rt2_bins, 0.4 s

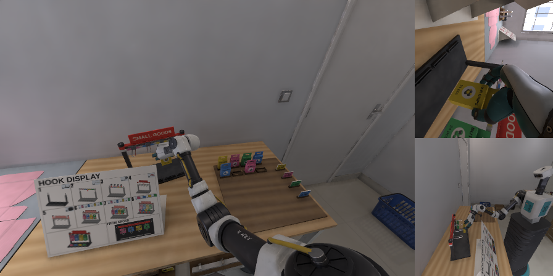R 686 -148 177, 75 -9 -66, 12 99 0, 52, tips 15 13 124, 24 79 126, 6 79 125, -10 43 56, -22 42 51. Base. Head -31 33. Camera 81 -49 672, 71 -43 -56, -51 -86 1

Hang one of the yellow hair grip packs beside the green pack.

0 152 124 126 128 128 128 159 128 128 128 128 128 128 128 128 128 128 128 128 128 128 128 128 128 128 128 128
